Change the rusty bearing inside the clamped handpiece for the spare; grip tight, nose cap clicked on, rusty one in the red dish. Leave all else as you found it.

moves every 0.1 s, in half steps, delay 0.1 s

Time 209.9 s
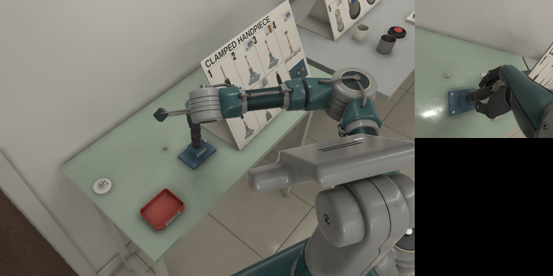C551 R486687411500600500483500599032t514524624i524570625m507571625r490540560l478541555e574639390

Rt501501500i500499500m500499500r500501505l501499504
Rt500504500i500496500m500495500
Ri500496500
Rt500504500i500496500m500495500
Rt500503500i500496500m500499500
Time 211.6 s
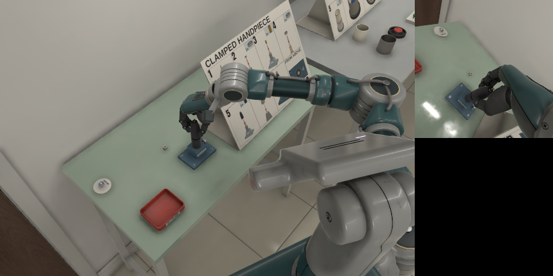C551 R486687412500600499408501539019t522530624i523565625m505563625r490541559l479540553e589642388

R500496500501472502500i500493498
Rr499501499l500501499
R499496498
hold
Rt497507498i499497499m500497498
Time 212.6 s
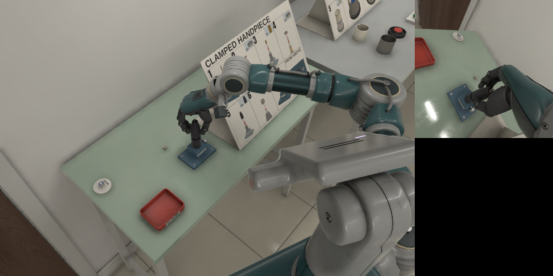C551 R486687412500600500403500523024t520527624i524567625m505564625r490542556l478542551e589642388

R500500494502576499500t500497500i500503500m500504500e493512503
R498498494502596499500m500504500
R496500495500606500500m500502500
R496498495500612500500t498499500m500503500r500500503l501498503e429504512
R496500495502608499500t496499500m501502500r500499504l500499503
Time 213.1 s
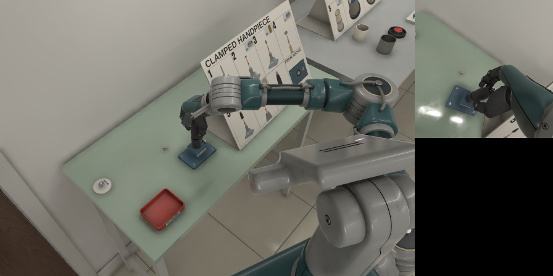C551 R487687412500600499443500582030t520524624i524570625m505569625r490542557l478542551e585643389

R497498497502576499500r501497505l500499504
Rt497499500r500499505
R503498497501508497500r500500504
Ri499501500r500501503l500500502
R498500496r500500502
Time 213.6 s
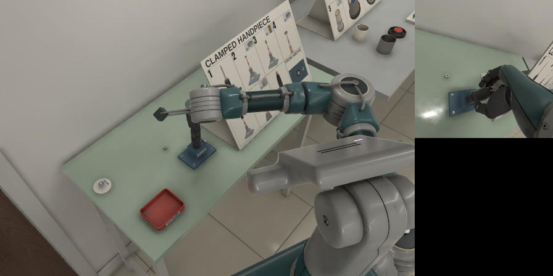C551 R486687411499600500484500599033t516523624i524570625m506571625r490540564l478540556e574643391

Rt499504500i500497500m500496500r500500502l501499503
hold
Rt500504500m500496500
Rt500504500i500497500m500495500
Ri500497500m500501500
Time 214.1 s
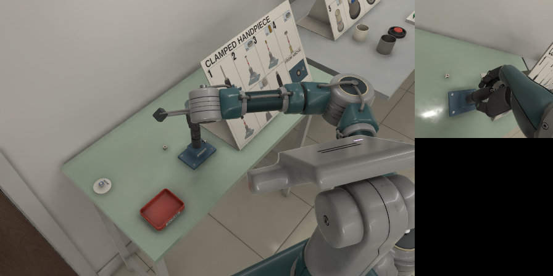C551 R486687411500600500483500599025t515527624i524567625m506567625r490540566l479539559e574643391

Rt500499500i500496500m500501500
Rt500501499i500501500m500498499
Rt501507499i499498500m500495499r500500498l500500499
Rt501508498i499498499m500495498r500500497l500500497
Rt500509498i499496499m500495498r500500497
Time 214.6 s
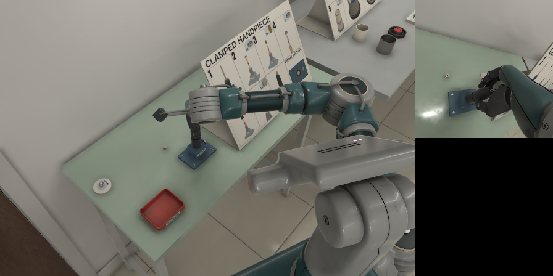C551 R486687411500600500483500599023t515529624i524566625m506566625r490540565l479539559e574643391

R499500498500480500500m500494498r500500497l501501497
R501498497500438500500t500509498r500500497
R503498497498402501500r500500497l501501498e579504491
R501496497498390501500t500510498i500496499r500500497l500500498
R499496498501392502500t498511497i499492498m500494498l500500498e554496490
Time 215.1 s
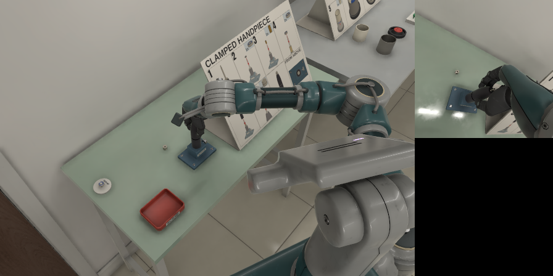C551 R487687412501600499442501581021t517530624i523567625m506565625r490540561l479540554e582644390

R497496497501398502500t497511497r500501497l500500498
R497494497501406502500t494511497l500501498
R495494493499434503500t493510496i500490497m501497499
R493494490499468503500i500489497r499501499
R496496491501490502500
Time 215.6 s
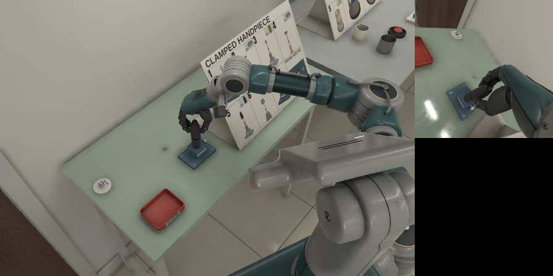C551 R487687413500600500402500522020t516530624i524567625m506562624r490541557l479541551e589645388

Rt498511497i499492498m500499500r500501499l500501499
hold
R498498496500500500500
hold
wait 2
R499500498
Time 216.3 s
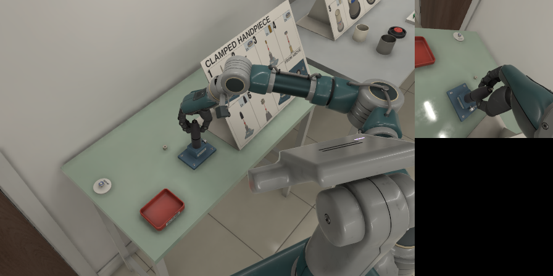C551 R487687413499600500402499521019t515530624i524566625m506562624r490542556l478542551e590646388

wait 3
R498498494t499509498i499494499r499501499
R498496490499502498500t500504499i500498500r500501500
R498498490499504498500t500499500i500501500m500501500r500499500
R498502490499510498500t500499500m500501500r500499500
R500502489500538500500t500498500i500502500m500502500
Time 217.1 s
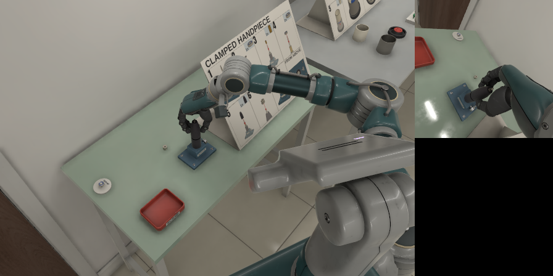C551 R487687413500600500403500523022t514529624i524568625m505563625r490542556l478542550e589646388

R500502489500570500500t500498500i500502500m500503500
R498500490500594500500t501497500i500504500m500503500
R497500493499604498500i500501500m500502500
R497500497501612497500
R497502499502614499500t500499500m500499499
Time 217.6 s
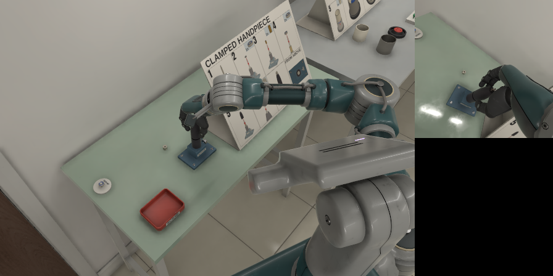C551 R486687411500600499438501579030t515525624i524571625m505569625r490542556l478542550e586643389

R497500499502588499500
R499498498502546499500
Rm500498500
hold
hold
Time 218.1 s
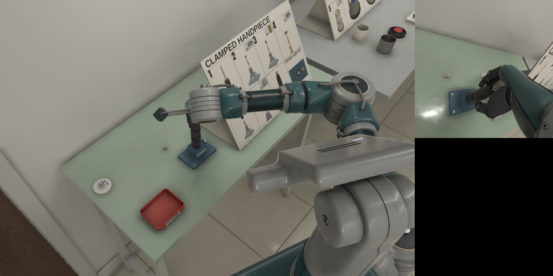C551 R486687411499600500484500599029t515525624i524570625m505568625r490542556l478542550e574642391

hold
hold
R497500497
hold
R497500497
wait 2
Rt500502501i500496500m501501501r500499510l501497509
Rt500504501i500495500
Rt500504500i500495500
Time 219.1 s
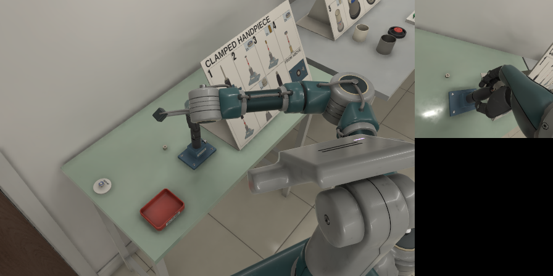C551 R486687411500600500483500599029t515525624i524569625m506568625r490541558l479541553e573642391

Rt500506500i500494500r500500502
Rt500506500i500499500
Rt500501499i499498499m500498499
Rt501507497i499495498m500495498r500500499l500500499
R499500498t501513495i499491497m500492497r500500497l500500497
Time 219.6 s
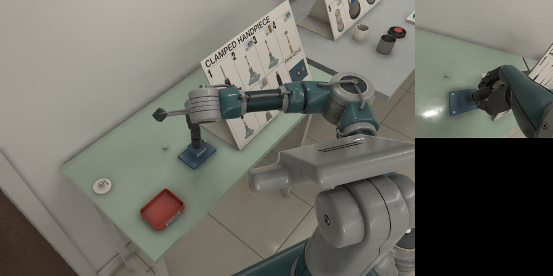C551 R486687411500600500483500599023t515529625i524566626m506568625r490540566l479539559e573642391

R499498498500490500500t501511497i499492498m500494498
R501498497500452500500r500500497l501500497
R501496497500414500500r500500497e570538492
R501494497500392500500t500512497l501501498
R502494499501390502500t497513496i499492498m500494498r500500497l500500498
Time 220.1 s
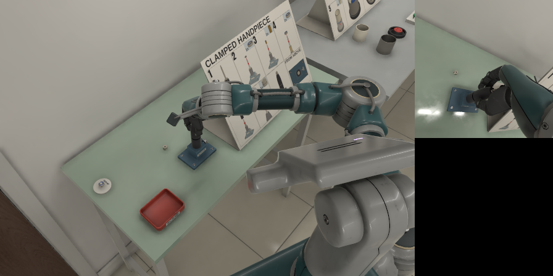C551 R486687411501600499447501585020t519531624i524565625m506566625r490540561l479539555e580645390

R499492498501394502500t494514495i499490497l500500498e546496491
R500492500501398502500t492515495m500494498r500501497l500500498
R501490502501400502500t491513496m500493498l500501498
R502490504499402503500t489512496i499493498
R501490508499422503500t488511496i499497500r499501498l500501499
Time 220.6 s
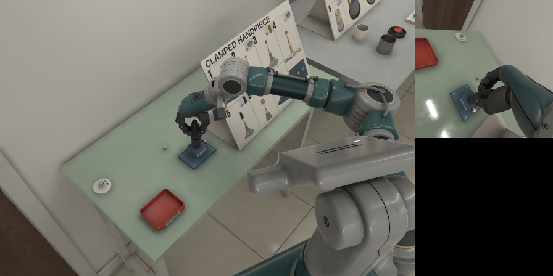C551 R486687410501600500401501512013t522535623i524560624m506566625r490541558l479540552e588648389

R499492507499458503500
R497494508501486502500
Rt490512495m500492497r500501499l500501500
hold
R499498507
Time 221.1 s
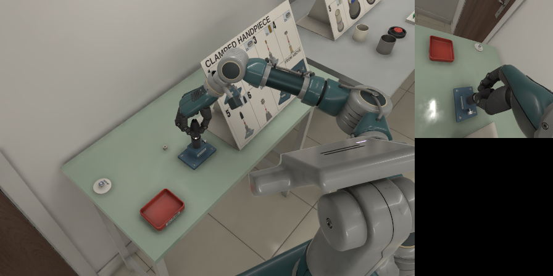C551 R487686411500600499401500484015t519533624i523559625m506566625r490542556l478542551e584651389

R499498503
R500498500502502499500i500500499
R499498498
R499500498
R499502498
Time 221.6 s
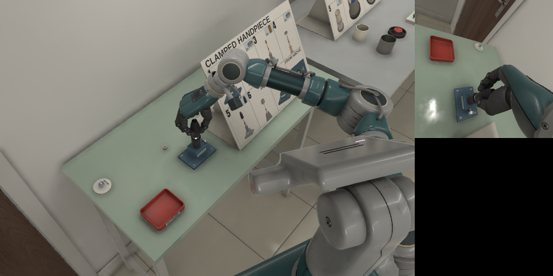C551 R487686410500600500401500485015t516533623i523559624m506567625r490543556l478542551e585651389

R499504498
R498506501t493512496i499497499
R498506501
R498506501
hold
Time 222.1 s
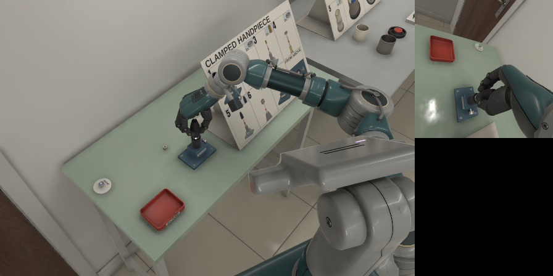C551 R487686410499600500401499485015t514532624i523557623m506567625r490543556l478542551e585651389

hold
R499500498500500500500
hold
hold
hold
R498498496500500500500
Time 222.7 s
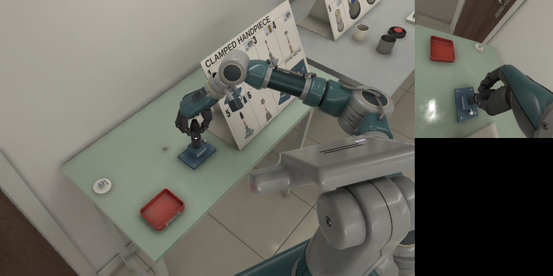C551 R487686410499600500401499484015t513532624i523557623m506567625r490543556l478542551e586651389

Rt497513496
R499500498
hold
hold
R498498496
Rt499512496
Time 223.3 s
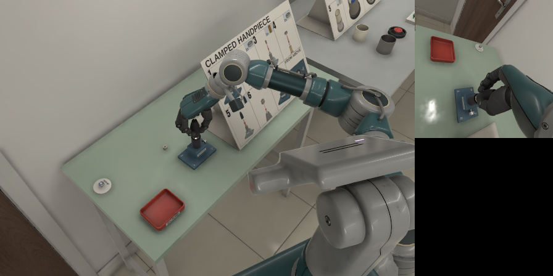C551 R487686409499600500401499484014t512532624i523556623m506567625r490543556l478542551e586651389

hold
hold
Rt500508498m500495498
Rt500501500m500499500
Rt500499500i500501500m500501500
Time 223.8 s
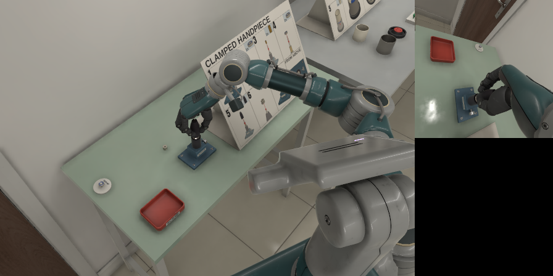C551 R487686409499600500401499484015t512532624i523556623m506568625r490543556l478542551e586651389

R499500498t500499500i500502500m500501500
Rt500498500i500503501m500502500
Rt500498500i500503501m500503500
Rt500491500i501510501m500507500r500499502l500499502
Rt502492500i501511501m500505500r500499504l501498503
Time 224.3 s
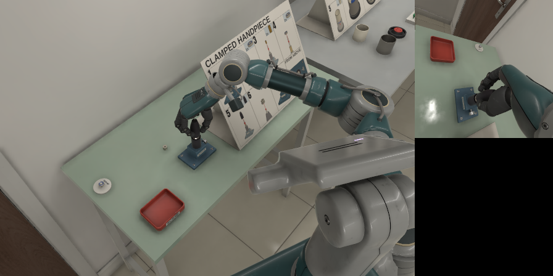C551 R487686409499600500401499484022t512528624i523560624m506571625r490543556l478542551e586651389

Rt502494500i501510501m500501500r500497505l501498506
Ri500506501r500499506l500500504
R497500499t501499500l500500503
R496504506r500501503l500500502
R496508510501506497500i500501500r500500502
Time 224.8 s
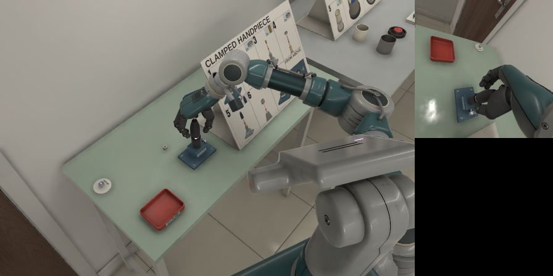C551 R487686410499600500401499484037t514521624i523572625m506574625r490540564l478540557e586651389

R496506510501516497500r500500502
R496500506500532500500l501500501
R497498499500554500500r500500501
R500500496500572500500l500499501
R500500494500580500500
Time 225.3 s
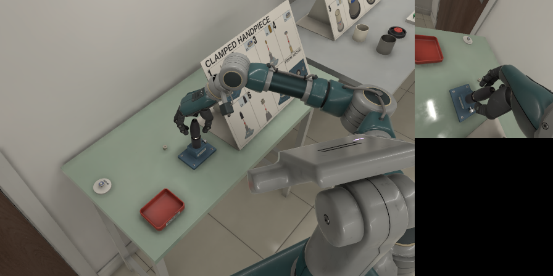C551 R486687412500600500401500513037t515521624i523573625m506574625r490540566l479540559e587650389

R498498494500580500500
R496498495500582500500e484478504
R497498497502570499500
R498498496502542499500
hold
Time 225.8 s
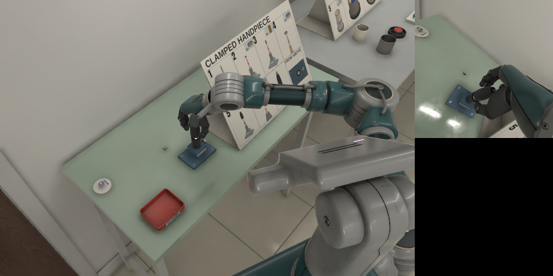C551 R486687412500600500428500570037t515521624i523573625m506574625r490540566l478539560e587646389

R499500498
R499500498
Rt500501500m500498500
Rt500504500i500496500m500495500
R499500498m500495500
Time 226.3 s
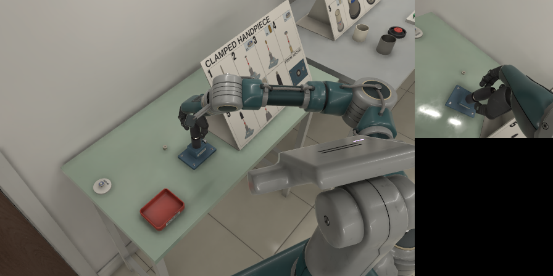C551 R486687412500600500430500572036t515521624i523573625m506572625r490540566l478539560e586645389

Rt500504500i500496500m500495500
Rt500503500i500496500m500495500
Rt500503500i500496500m500495500
Rt500503500i500496500m500495500
Rt500499500i500496500m500499500
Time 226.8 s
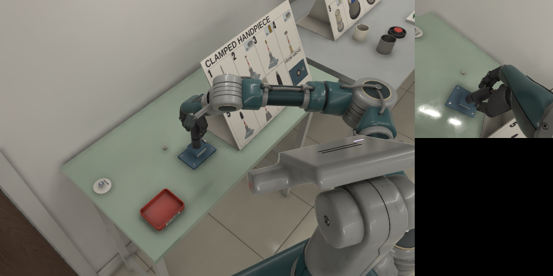C551 R486687412500600500430500572024t515526624i523566625m506565626r490540566l478539560e586646389

Ri500498500
Rt501505499m500497499r500500499
Rt501511498i499497499m500494498r500500497l501501497
Rt501509498
Rt500509498i500496499r500500497
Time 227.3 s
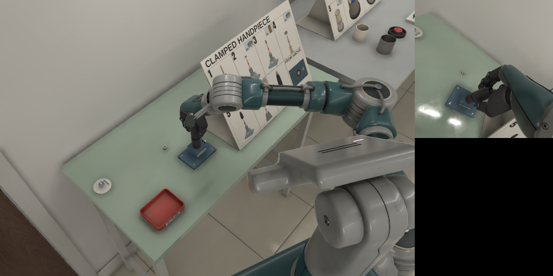C551 R486687412500600500430500572022t515527624i523565625m507564626r490540564l479539558e586646389

R498496496r500500497l501500498
R500492496l501500498
R500484496i499496499r500500497l500500498
R500478496
R500476496m499494498r500501497l500500498
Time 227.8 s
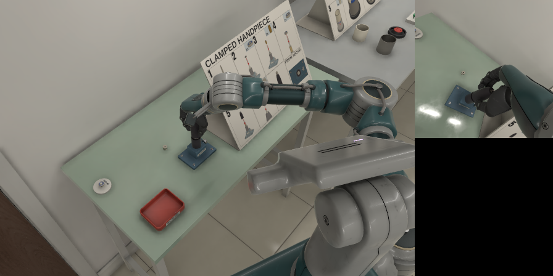C551 R486685412500600500430500572021t515528624i524564625m507564626r490540560l479540555e586645389

R500476496
R500482496r500501498l500501498
Rt501509498i499495498m500493497r500501498
Rt501510497l500501499
Rt501511497i499494498m500492497r499501499l500501499
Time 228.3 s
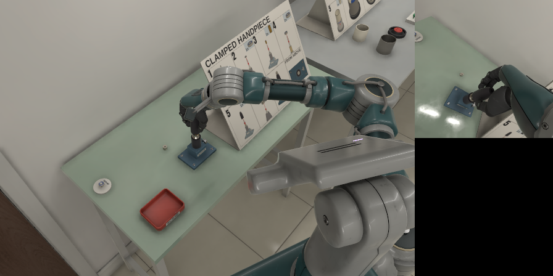C551 R486682412500600500430500572021t515528624i523565625m506564626r490542557l478541552e586643389

Rt500512497m500492497r499501499
Ri499493498
Rt500511497
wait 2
R497500499
R496500500
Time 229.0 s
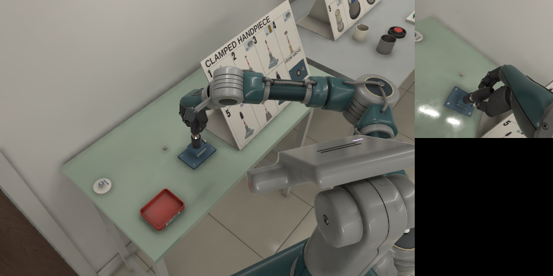C551 R486681412500600500430500572021t515529624i523565625m506564626r490542556l478542551e586643389

hold
hold
hold
R499498498
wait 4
R499498498
Rt500512497i500495499r500501500
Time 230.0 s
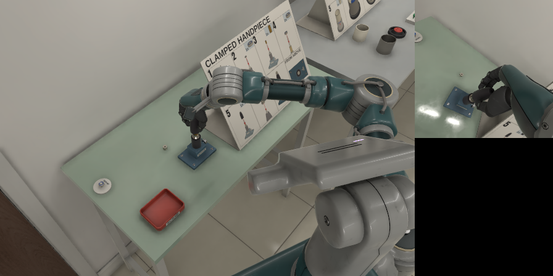C551 R486681412500600500430500572021t515528624i523564625m506563625r490542556l478542551e586643389

hold
hold
R499484498
R499470498
R498452496
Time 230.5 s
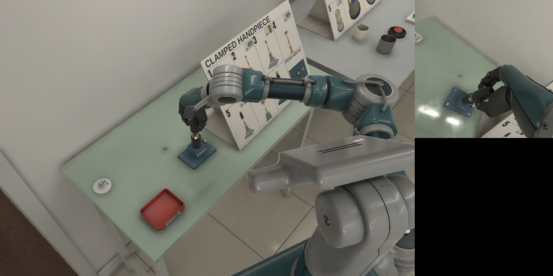C551 R486680412500600500430500572021t515528624i524564625m506563625r490543556l478542551e586643389

R498444496
R498438494500496500500
R495440489500492500500
R486458473500486500500e496478500
R477484455500480500500
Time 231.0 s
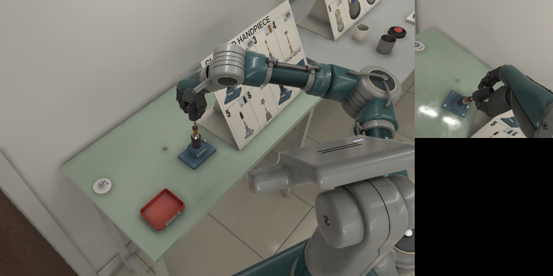C551 R486666411500600500428500569021t515528624i524564625m506563625r490543556l478542551e584637389

R469524437500474500500
R465556428500472500500
R467580432500470500500
R471590441500470500500
R477600451500468500500e494550500
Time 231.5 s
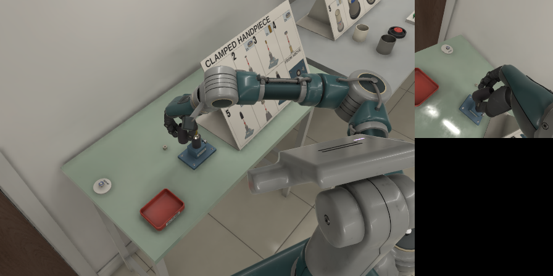C551 R478677396500600500414500551021t515528624i524564625m506563625r490543556l478542551e581641390

R483602459498468501500
R488602471498470501500
R491594480500474500500
R495576489501478502500
R497556493501480502500
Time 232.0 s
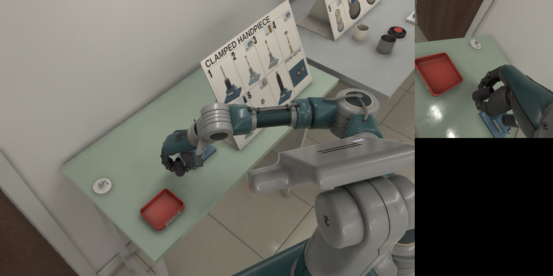C551 R474702389500600500404500527021t515528624i524564625m506563625r490543556l478542551e580654389

R498538496
R498524496500496500500
R499514498
R499508498
hold
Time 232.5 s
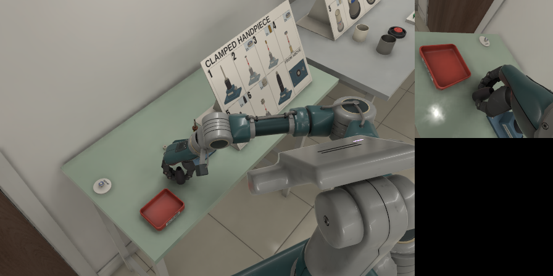C551 R474710389500600500402500520021t515528624i524564625m506563625r490543556l478542551e580659389

hold
Rt499509498i499496499m500494498
Rt500503499i500499499m500498499
Rt500499500i500501500m500501500
Rt500499500m500501500
Rt500499500i500502500m500502500
Rt500498500i500503500m500502500
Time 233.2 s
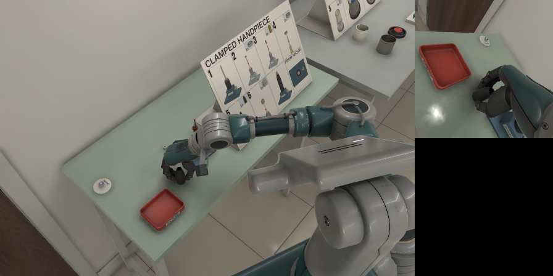C551 R474710389500600500402500520024t515526624i524565625m506565626r490543556l478542551e580659389

Rt500495500i500506500m500507500r500499501l500499501
Rr500500503l500500503
Rt500497500r500499504l500499504
Ri500502500r500499503l501497504
R498498496r500497504l501498504
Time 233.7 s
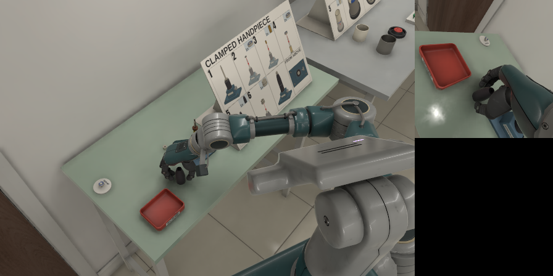C551 R474710389500600500402500520035t515521624i524571625m506572626r490542560l478541555e580659389

R498486496r500498504l501499504
R498470496r500498503e502478504
R499444498r500500502
R500422500r500500502
R504406505
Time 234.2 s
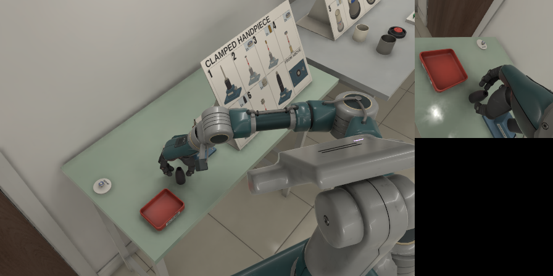C551 R474702389500600500402500521036t515521624i524572625m506572626r490540564l479539559e580656389

R508400514r500501501
R515402531
R523410549
R534422564
R537432571
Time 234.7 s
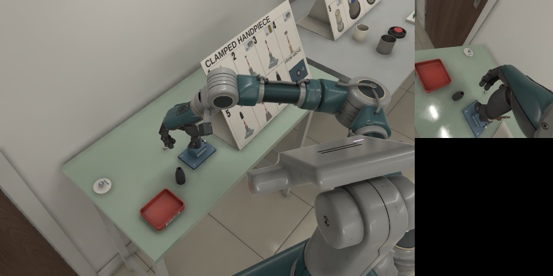C551 R478679396500600500402500520036t515521624i524572625m506572626r490540566l479539559e582645390

R536452570e520478496
R529468559
R522488541
R512500523
R506504508502500499500
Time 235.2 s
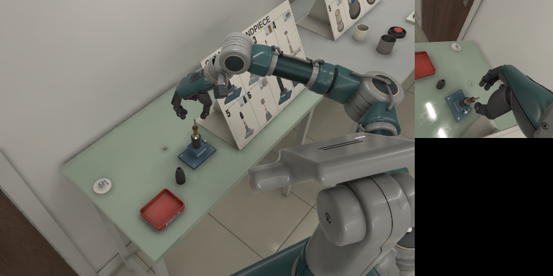C551 R486670411500600499402500520036t515521624i524572625m506572626r490540566l479539559e587641389

hold
hold
hold
hold
R497506497t500504501i500496501m500495500
R497514497
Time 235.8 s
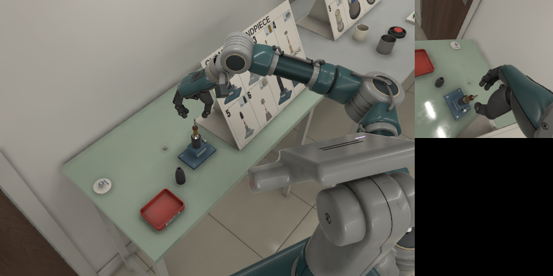C551 R487670412500600500402500520036t515521624i524572625m506572626r490540566l479539559e587641389

R497528497t500505500i500495500
R498538496t501505499i499497499m500497499
R500542496t500502500m500499500
R499538498
R499530498
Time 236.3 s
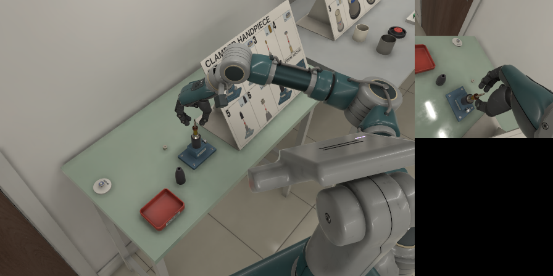C551 R486678412500600500402500520024t515527624i523567625m506566625r490540566l479539559e588645389

R498524496
R498516496
R499508498
R499504498
hold
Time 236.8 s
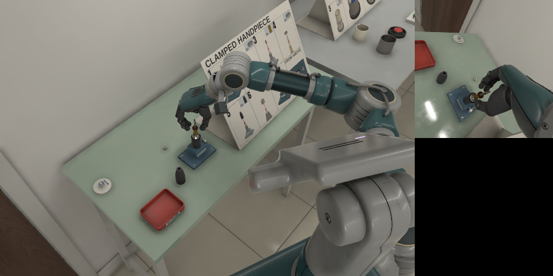C551 R486683412500600500402500520025t515527625i523567625m506567626r490540566l479539559e588647388

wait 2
R500498496t500506500i500497501m500494500
hold
Rt500506500i500495500m500494500
Rt500506500i500494500m500494500
Rt500506500i500494500m500494500
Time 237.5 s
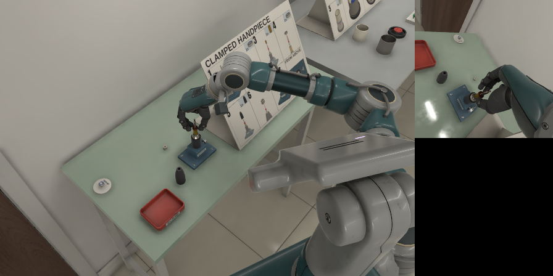C551 R486683412500600500402500520014t515533625i523563626m506561626r490540566l479539559e589648388

Rt500501499i500494499m500499499
Rt500503499i500497500m500497499
Rt500509497i500497499m500496498r500500499
R500500496i500498499r500500497l500501498
Rt500508498l501500497
